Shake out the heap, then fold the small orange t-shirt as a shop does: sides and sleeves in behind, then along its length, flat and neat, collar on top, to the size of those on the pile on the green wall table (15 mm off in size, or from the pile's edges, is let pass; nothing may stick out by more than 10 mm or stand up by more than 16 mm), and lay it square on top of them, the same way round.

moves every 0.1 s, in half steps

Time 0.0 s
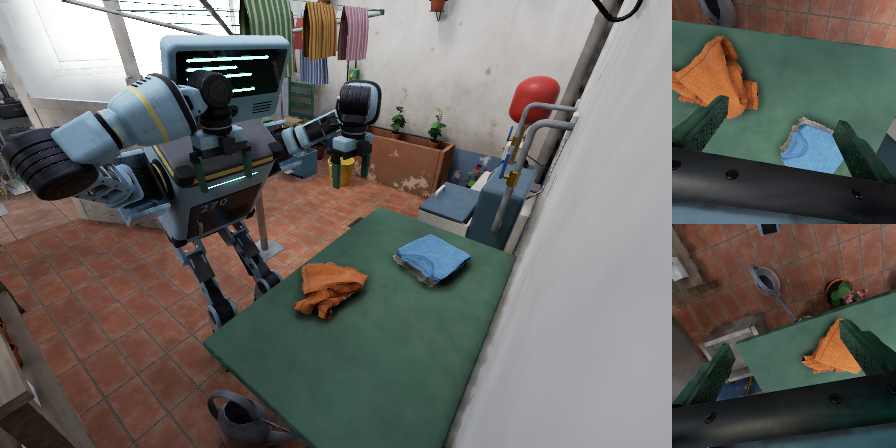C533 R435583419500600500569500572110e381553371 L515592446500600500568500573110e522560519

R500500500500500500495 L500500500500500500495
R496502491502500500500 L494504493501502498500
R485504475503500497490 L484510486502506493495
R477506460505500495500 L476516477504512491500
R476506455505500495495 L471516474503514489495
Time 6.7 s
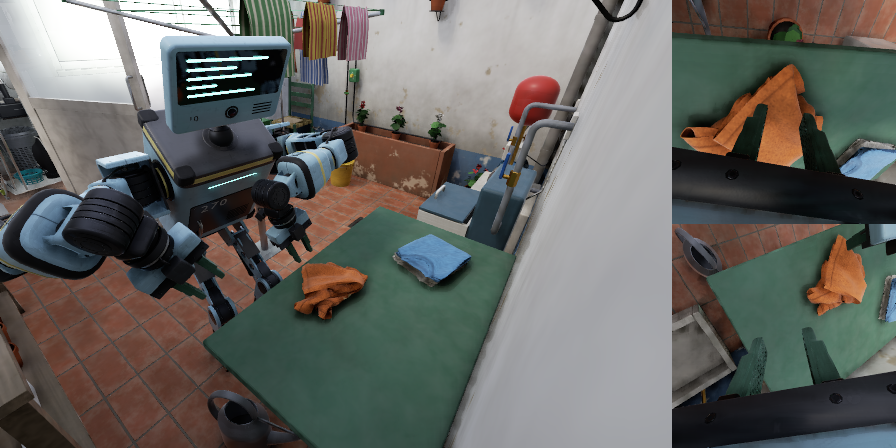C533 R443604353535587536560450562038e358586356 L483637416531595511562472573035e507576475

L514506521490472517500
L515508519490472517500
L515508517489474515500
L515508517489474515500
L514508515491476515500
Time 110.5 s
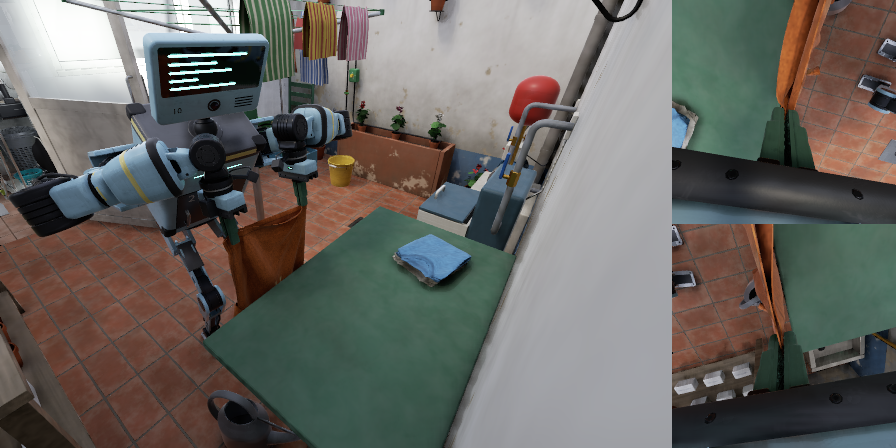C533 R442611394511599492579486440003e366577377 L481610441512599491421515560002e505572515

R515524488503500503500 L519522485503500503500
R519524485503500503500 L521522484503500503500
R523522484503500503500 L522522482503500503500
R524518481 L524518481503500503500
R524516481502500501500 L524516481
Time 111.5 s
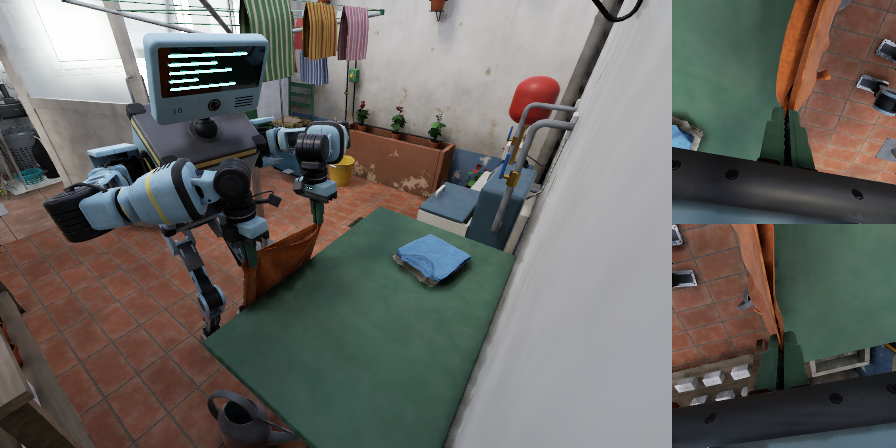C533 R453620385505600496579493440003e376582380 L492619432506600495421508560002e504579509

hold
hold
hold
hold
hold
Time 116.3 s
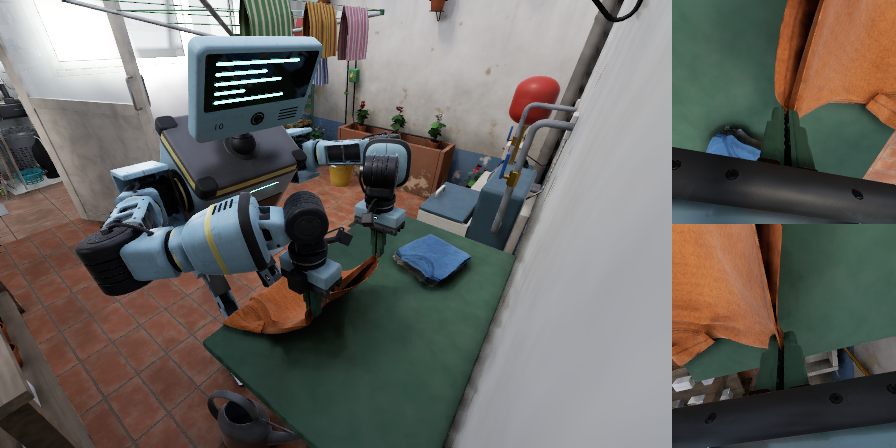C533 R492620350505600496579493440003e415582345 L531619397506600496421508560002e542578474

hold
hold
hold
hold
hold
hold
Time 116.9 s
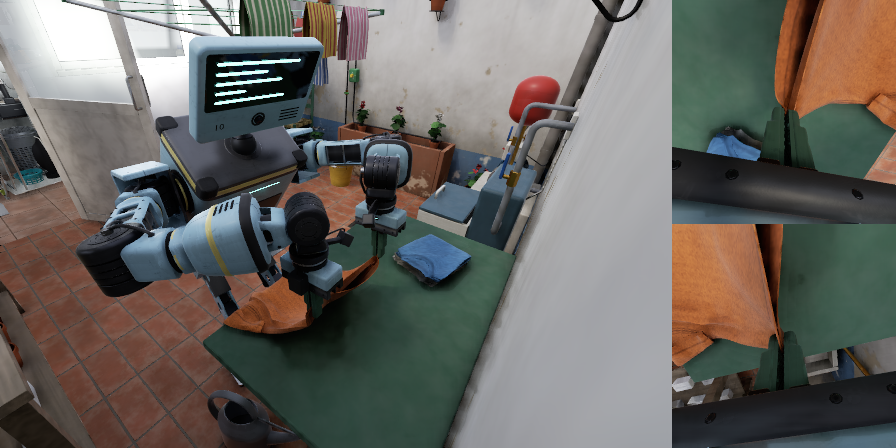C533 R492620350505600496579493440003e415582345 L532619397506600496421508560002e542579474

hold
hold
hold
hold
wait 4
R505506495 L505506495
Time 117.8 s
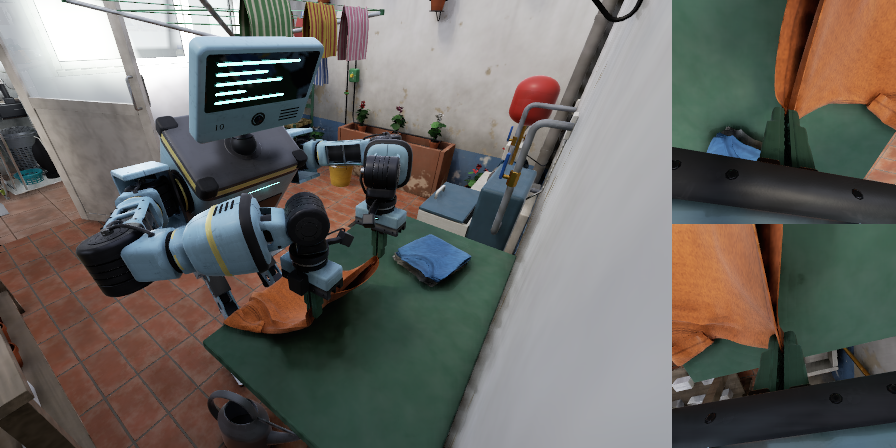C533 R492620350505600496579493440003e415582345 L532619397506600496421508560002e542579474

R509512487 L510512489500502502500
R513518484 L513518484
R514520484 L514520484
R514522482500500502500 L516522483
R516522481 L516524483
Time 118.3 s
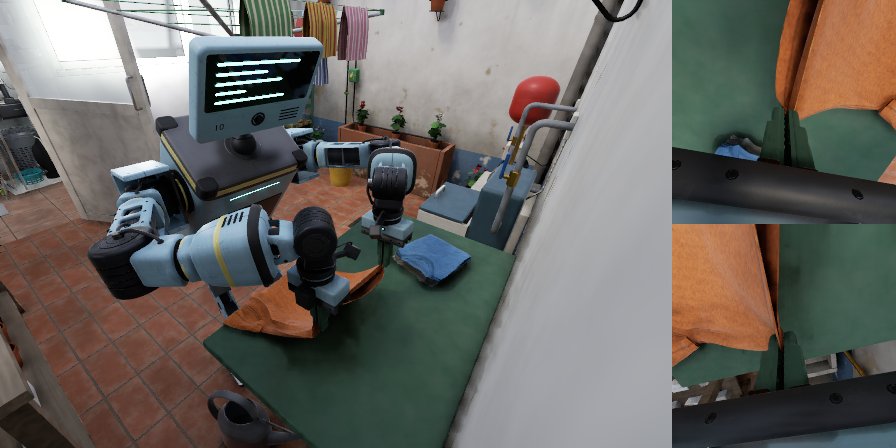C533 R496625346504600496579494439003e418584346 L536625393505600496421507561002e541581471

R516524481 L516526483500500502500
R516526481 L516526483
R514528484 L516528483
R514528484 L516530483
R517530485 L517530485
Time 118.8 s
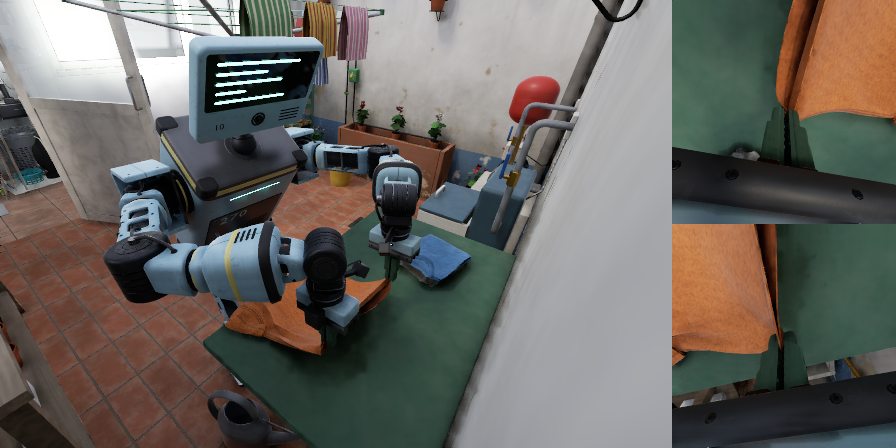C533 R500632341504600496579494439003e422588347 L540632388504600496421506561002e540585467

R517532487 L517532485
R515532488 L517532487
R515532488 L515534488
R514534490 L514534488
R514534490 L514534490
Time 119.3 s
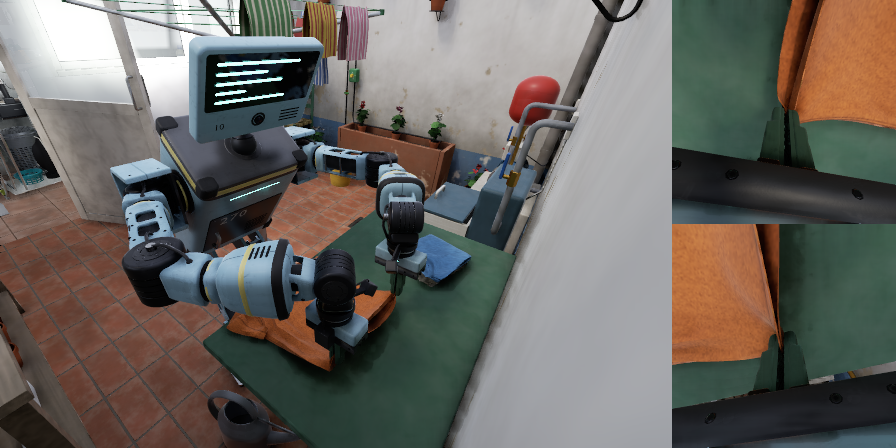C533 R504642338504600497579495439003e426592349 L544641385504600496421506561002e538590464

R512532489 L514534490
R512534491 L512534491
R511532493 L510532491
R509530494 L508530492
R507528494 L509528494
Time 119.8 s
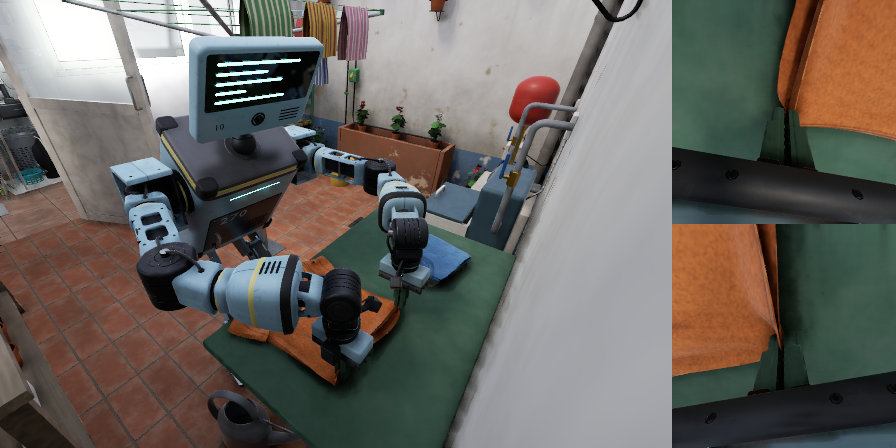C533 R507650336504600496579495439003e429596351 L547650383504600496421506561002e537595462

R507526494 L509528496
R507524496 L507526496
R505522497 L505522495
R501514498 L501512498
hold
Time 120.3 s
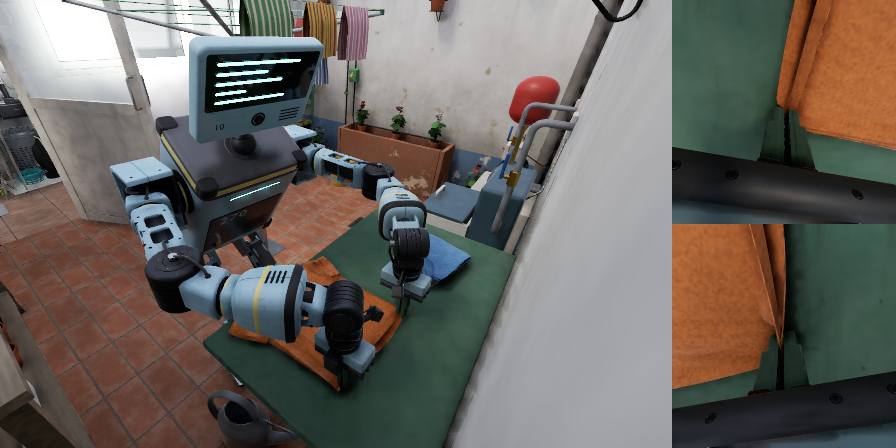C533 R508655335504600496579494439003e431599352 L548655382504600496421506561002e536598460

hold
hold
R503500497500500500508 L503500497500500500508
R507500494500500500519 L507500494500500500519
R511500493 L508500492
R511500493500500500514 L509500494500500500509
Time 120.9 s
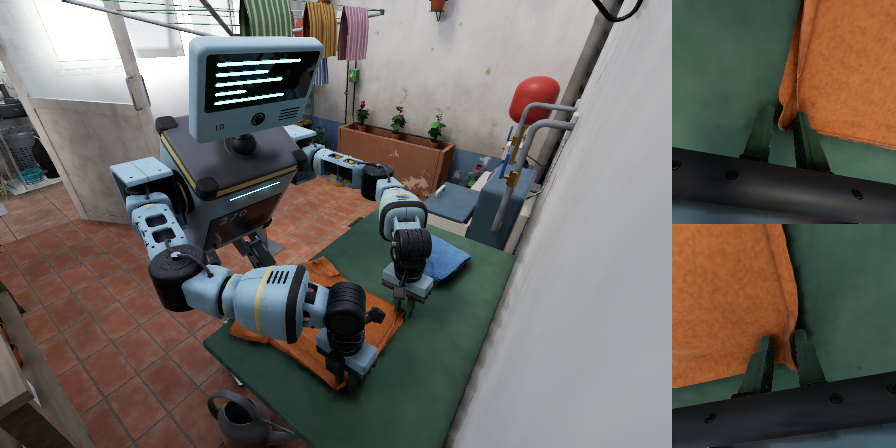C533 R509655334504600497579494439022e433599353 L550655381504600496421506561021e535598459

R511500493500500498500 L511500493500498498500
R511500493497500497509 L510500491497498497509
R510500491497500495500 L512500491497500495500
R512498491497500495500 L512500491497500495500
R512500491497500497500 L512500491
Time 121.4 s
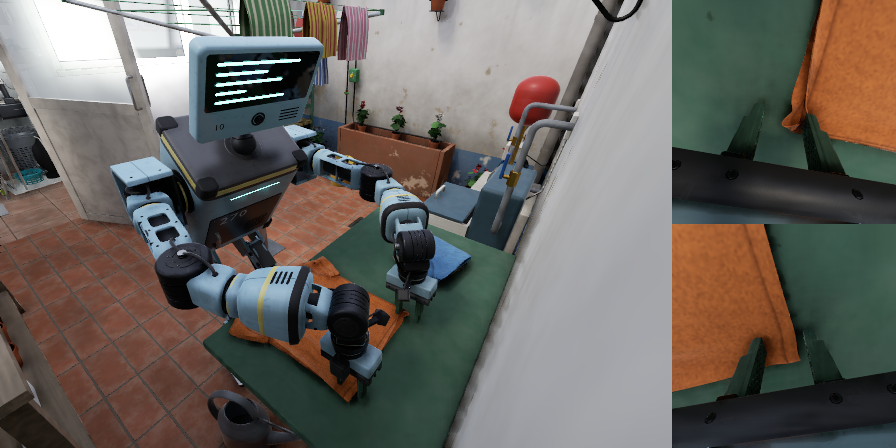C533 R512655331507600495579491439040e434599354 L552655379507600494421509560040e534598457

R513500493 L512500491
R512500491 L512500491
R512500491 L512500491
R512500489 L514500490
R512498491 L512498491
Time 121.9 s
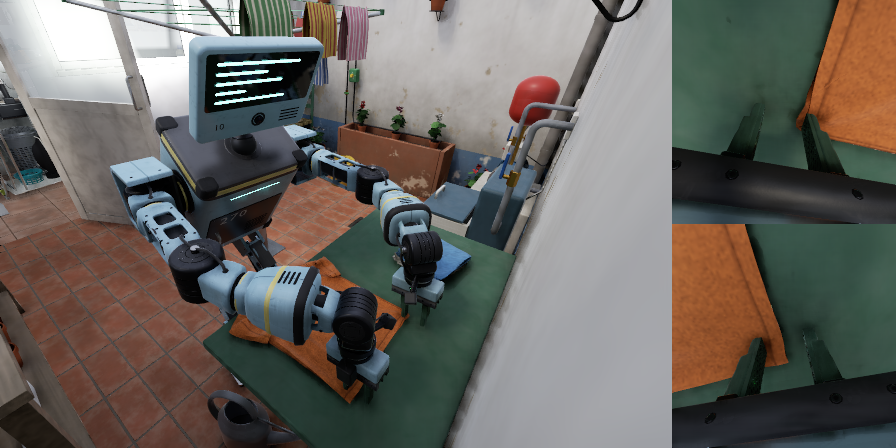C533 R515655329508600494579490439040e439599358 L556655376508600494421509560040e530598453

R509486494 L507486494
R506470499 L503472497
R502464500 L501464498
R500464498 L502464500
R489462497 L499462511
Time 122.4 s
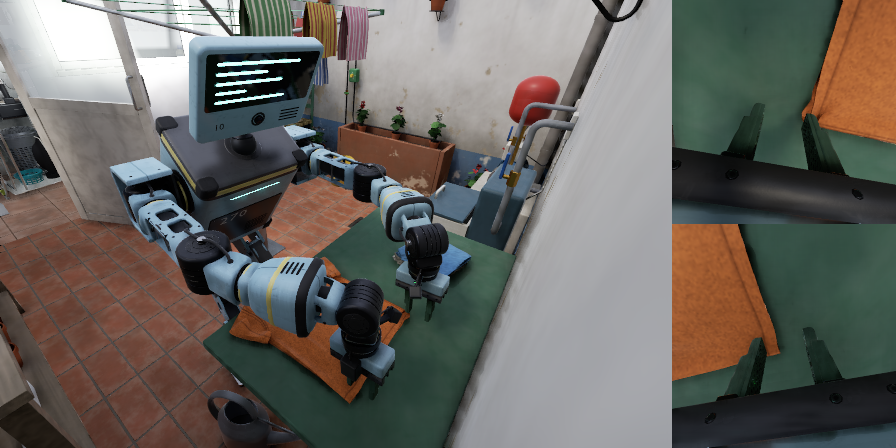C533 R517648328508599494579490440040e441596361 L557648375508600494421510560040e528595452

R475460500 L494460526
R467460500 L491458531
R467458500 L491458531
R468458498 L491458531
R471460499 L493462529
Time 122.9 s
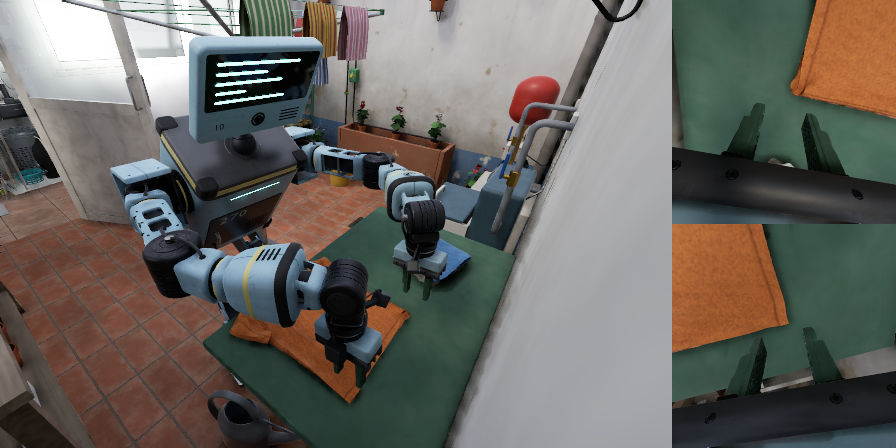C533 R509637328508599494579490440040e432590353 L555637383508599494421510560040e537589462

R482476501 L496476517
L498490507
hold
R502500500
hold
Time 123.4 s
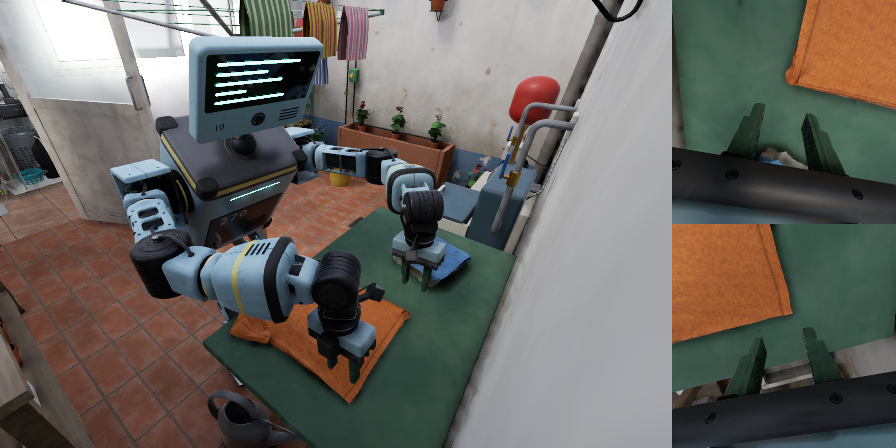C533 R507634328508599494579490440040e429589351 L555634385508600494421510560040e538587464

hold
hold
R488502509 L487504507500502500500
R476506519500498502500 L473506517500502500497
R465508524 L465506525502502501500
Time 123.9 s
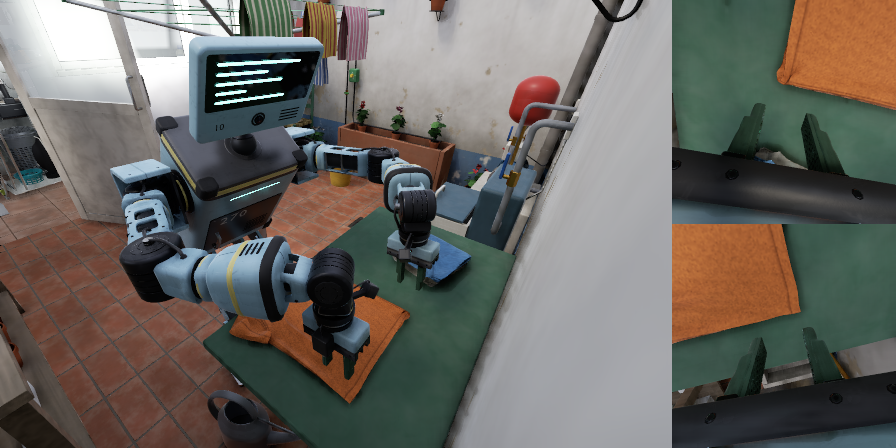C533 R504635331507600494580490440040e426589349 L551635388508600494421510561037e540587467

R461508526502498501497 L460508529502504501500
R458508529502498501500 L454510530502504501500
R455510532502498501500 L451510533501504504500
R451510535503498503500 L447510536503504503500e514496529
R448512538503496503500 L445512537503506503500
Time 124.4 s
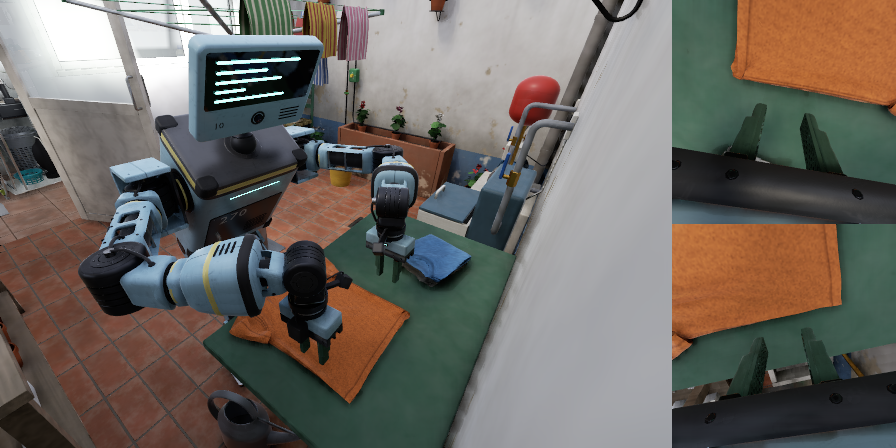C533 R491637339506600495581492442037e414591343 L538637396506600495424508564037e544588474

R446512539503496503500 L442512538502506501500
R444514539 L441514542503506503497
R444510539503498503497 L441510542503506503500
R443512542503496503500 L441512542503504503500
R443512542503496503500 L438512541503504503500
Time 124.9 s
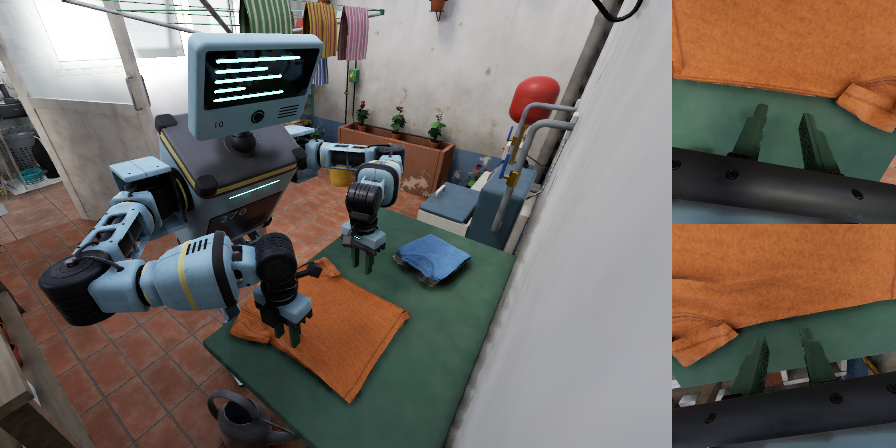C533 R476640350504600497583495444034e401592339 L522640407504600497427505568034e547589480

R442510540503496503500e454498491 L440512540503506503500
R446510539 L442512540503506503500e504500509
R448510538503498503500 L444512539502504501497
R451508535503498503500 L445508537502504501500
R453510533503496503497 L449510536503504503500
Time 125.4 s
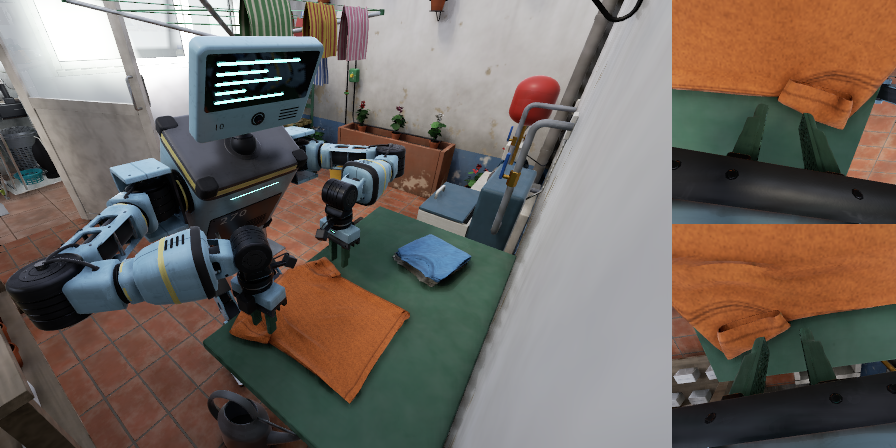C533 R462643360502600499584498446034e390593337 L506643418502600499430502571034e548590482

R457510532 L455510532503504503500
R460508529502498501500 L458508529500504502496
R465508525502498501500 L461508525500504502500
R470506520 L470506520502504501500
R483504513500500502500 L483504513
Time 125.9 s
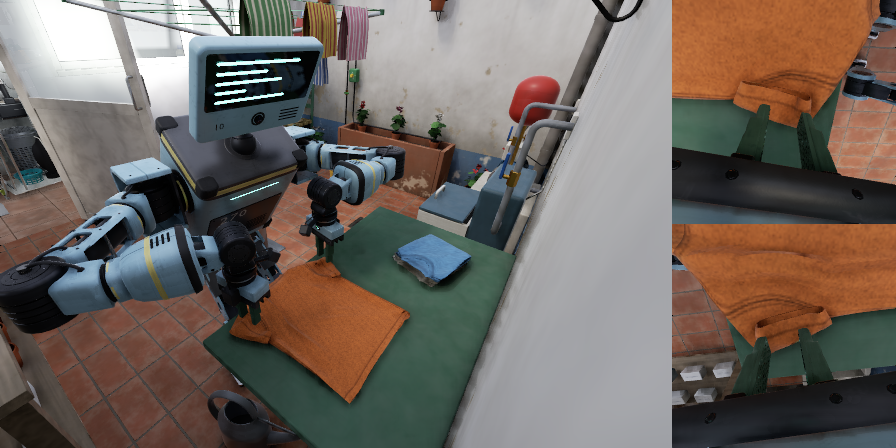C533 R453645367501600500585499448031e383595337 L497645424501600500432501574030e548591481

hold
hold
hold
R503512497 L503512495
R505524495 L506524492
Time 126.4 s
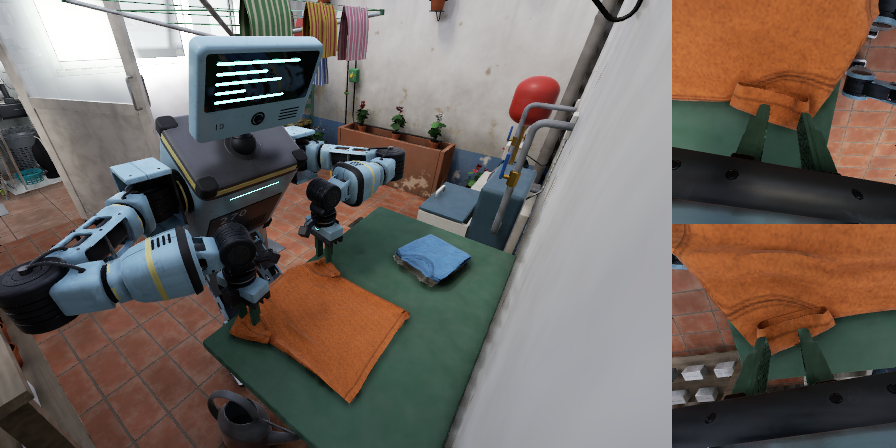C533 R453647367500600500585500448031e383595337 L497647424501600500433500574030e548592481

R507530494 L508530490499500502500
R507530494500498502500 L508528492e500508502
R503524497 L505522495e500504500
R501516498500500500500 L501514498500498500500
R500512500 L500512500
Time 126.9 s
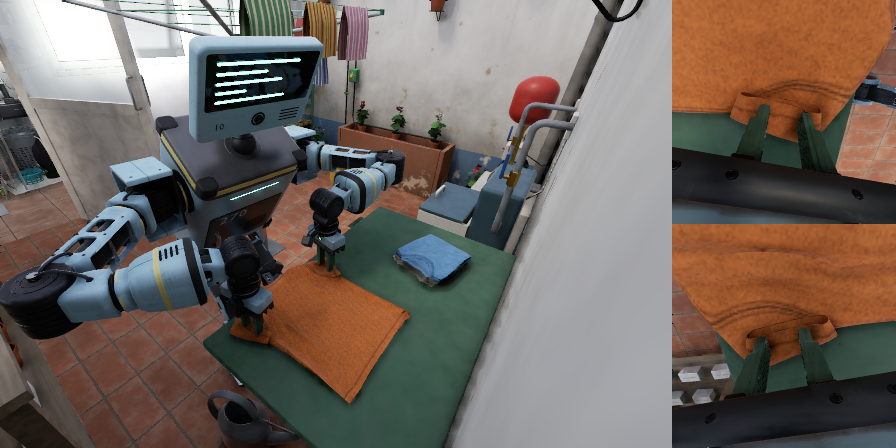C533 R454653366499600500586501448031e384598337 L498653423500600500432500573030e548595481

R500512500 L500512500
R500508500500500500497
R500502500500500500509 L500502500
R500500500500500500490
hold
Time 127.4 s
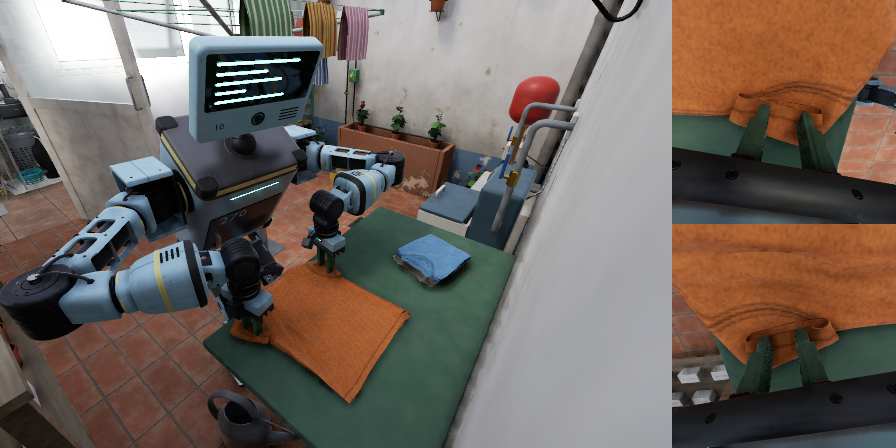C533 R454654366499600500586501448020e384599337 L498654423500600500432500573030e548596481

R500500500500500500505
hold
hold
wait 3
L500502500
R500502500 L500504500
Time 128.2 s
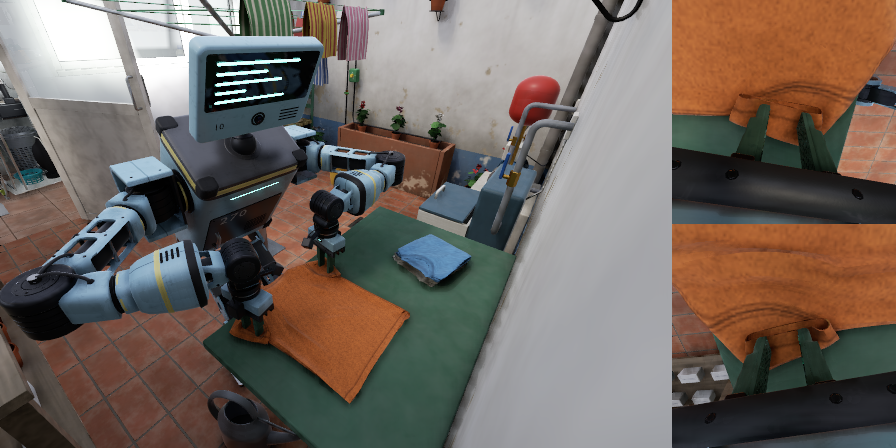C533 R454654366499600500586501448030e384599337 L498654423500600500432500573030e548596481

R500504500 L500504500
R500504500 L500504500
R500504500
R500504500 L500504500
R500504500
